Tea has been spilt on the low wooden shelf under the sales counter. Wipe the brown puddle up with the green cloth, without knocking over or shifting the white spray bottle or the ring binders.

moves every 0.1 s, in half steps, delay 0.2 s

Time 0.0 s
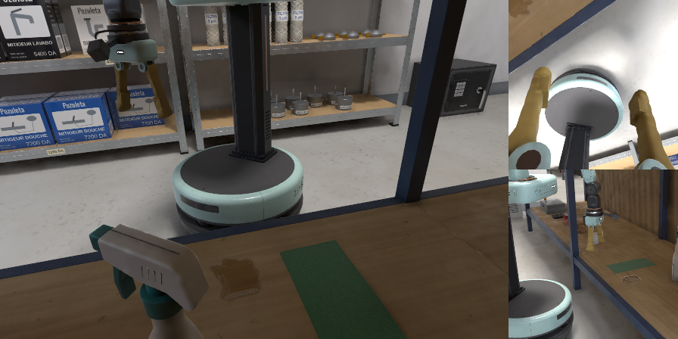C527 R446541399500600500415500552100e454435417

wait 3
R500498500e501500501
hold
Re501500504
Re501502504
Re503502506
Re503502506
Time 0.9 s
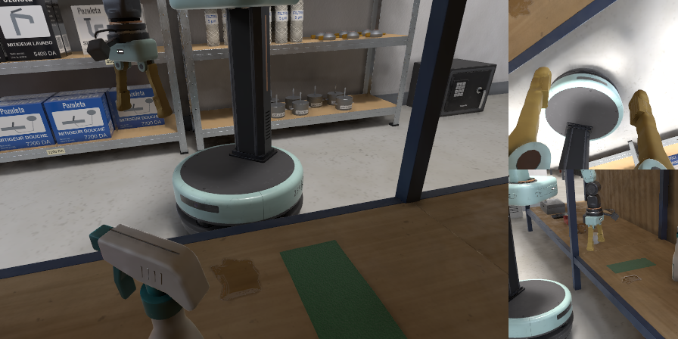C527 R446541399500600500415500552100e454435418

Re504504507
Re504504510
Re505506512
Re507506513
Re505508514
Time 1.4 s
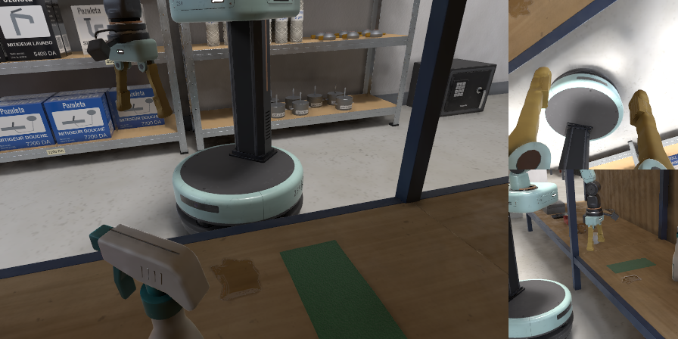C527 R446541399500600500415500552100e455436420

Re507508516
Re507510516
Re507512516
Re508512517
Re508514517
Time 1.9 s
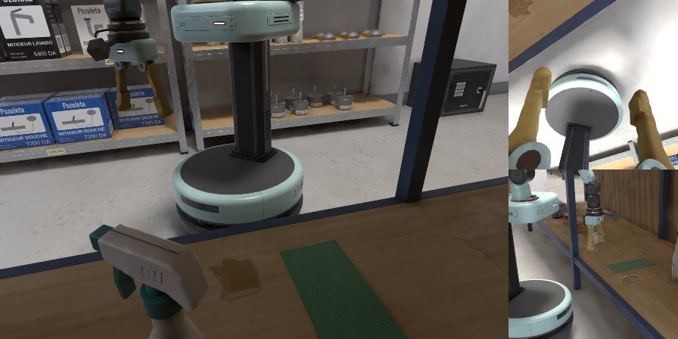C527 R446541399500600500415500552100e457438423

Re508514517
Re508516517
R499500501e509518519
Re508520520
Re509520519
